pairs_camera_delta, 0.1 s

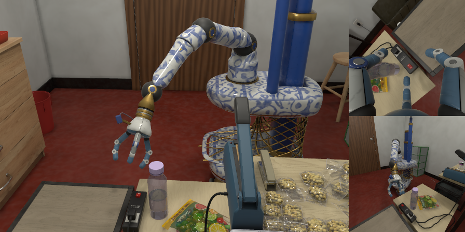R -150 149 1116, -28 93 -22, -18 18 97, 90, tips 0 -53 147, 46 26 147, -46 26 147. Camera 813, -2 -88 -47

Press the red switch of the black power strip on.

position x=-3 y=+14 z=-4 thumb thumb_x=+0 thumb_y=+0 thumb_z=+0 index index_x=+0 index_y=+0 index_z=+0 middle middle_x=+0 middle_y=+0 middle_z=+0
